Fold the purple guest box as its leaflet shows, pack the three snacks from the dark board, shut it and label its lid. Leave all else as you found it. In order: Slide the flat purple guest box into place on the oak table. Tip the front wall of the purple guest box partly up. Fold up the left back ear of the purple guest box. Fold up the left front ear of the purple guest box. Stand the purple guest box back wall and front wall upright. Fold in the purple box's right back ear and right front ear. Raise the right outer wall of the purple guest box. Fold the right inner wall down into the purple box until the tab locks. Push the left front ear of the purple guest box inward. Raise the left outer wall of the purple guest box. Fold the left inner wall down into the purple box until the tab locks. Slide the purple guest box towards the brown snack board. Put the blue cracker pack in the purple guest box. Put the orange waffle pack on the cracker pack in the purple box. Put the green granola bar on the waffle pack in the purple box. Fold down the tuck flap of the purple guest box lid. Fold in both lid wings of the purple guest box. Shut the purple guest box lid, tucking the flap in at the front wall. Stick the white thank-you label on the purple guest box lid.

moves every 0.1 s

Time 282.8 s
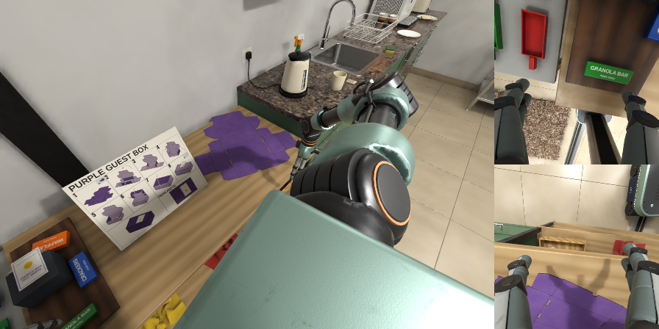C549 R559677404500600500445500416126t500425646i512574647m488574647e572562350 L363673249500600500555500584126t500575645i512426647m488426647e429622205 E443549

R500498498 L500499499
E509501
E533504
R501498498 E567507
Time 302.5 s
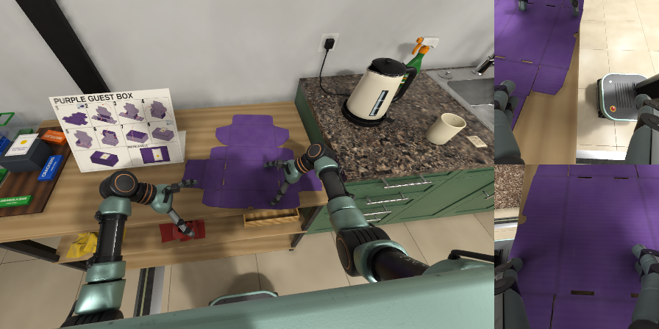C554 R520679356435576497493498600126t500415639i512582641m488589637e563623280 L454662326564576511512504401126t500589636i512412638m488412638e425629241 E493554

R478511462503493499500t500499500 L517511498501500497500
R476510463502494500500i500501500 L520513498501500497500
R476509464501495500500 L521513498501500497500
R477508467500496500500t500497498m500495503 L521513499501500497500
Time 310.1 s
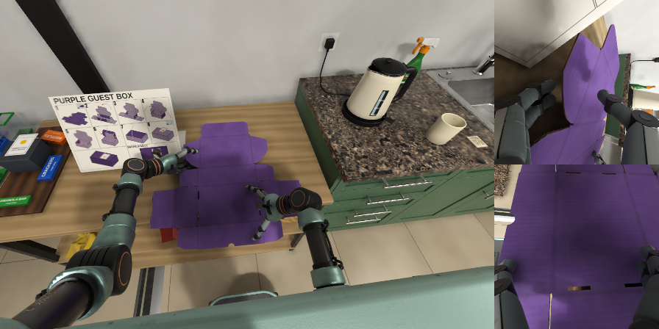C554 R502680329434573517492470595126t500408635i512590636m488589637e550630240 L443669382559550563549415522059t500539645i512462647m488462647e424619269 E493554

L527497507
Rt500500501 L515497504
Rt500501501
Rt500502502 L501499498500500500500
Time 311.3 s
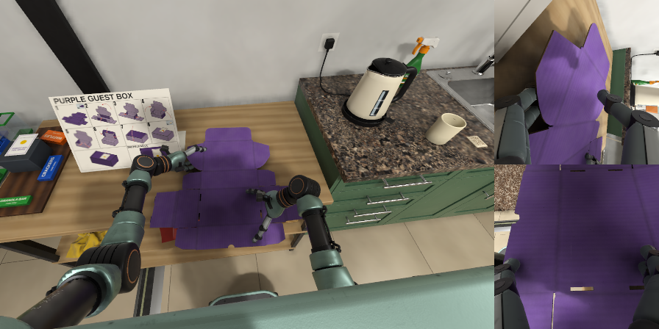C554 R503680326435576497491497600126t500413637i512590636m488592635e551630249 L450668384559551562553417518060t500539645i512461647m488461647e429619271 E493554

R502511497t500496497 L502490493507510507500
Rt500495497 L504485490512516512500i500501500
R502509498t500494496m500497503 L504484488514519514500
Rt500493496m500496503 L503485487515519514500i500502500m500502500
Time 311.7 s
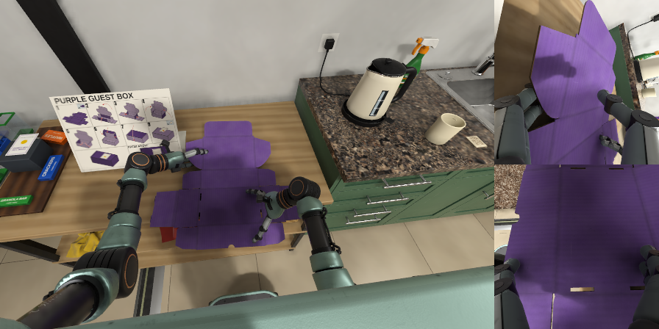C554 R503680326435576498491495599126t500413637i512590636m488592635e551630248 L452663380564551558566425493061t500539645i512460647m488461647e428620269 E493554

Rt500492495 L503486486515519513500
Rm500495503 L503487484515519513500i500503500
Rt500492495m500495503 L502488483516519512500i500504500
Rt500491495 L501489482516519511500
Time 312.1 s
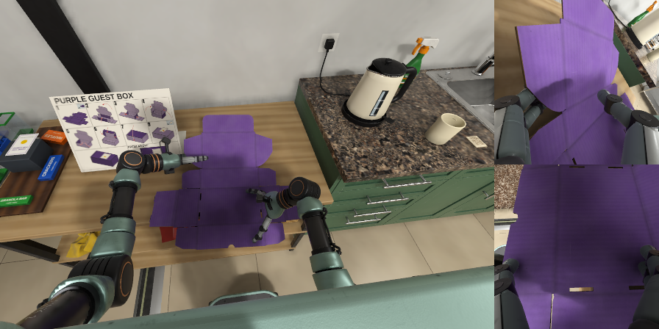C554 R503680326435576499492494599126t500411636i512590636m488591635e551630248 L452657372570551550571447454061t500539645i512459647m488462647e426621266 E493554

Rt500491494m500495503 L500490480516520511500i500506499m500502499
L500490479517520510500
Rm500495504 L499491477517520509500i500507499
Rt500491494 L499491475517521509500m500501500
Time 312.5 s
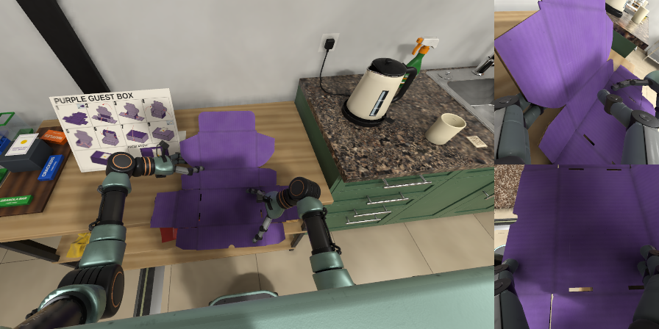C554 R503680326436576499492494599126t500411636i512590636m488591636e551630248 L451653362576550541559473424060t500539645i512460646m488463646e422623261 E493554

Rt500490494 L499492474516520508500i500507499
Rt500490493 L499494473517520508500i500507500
Rm500495503 L499496470519518508500i500507500
L499499467521516508500i500507500m500499500
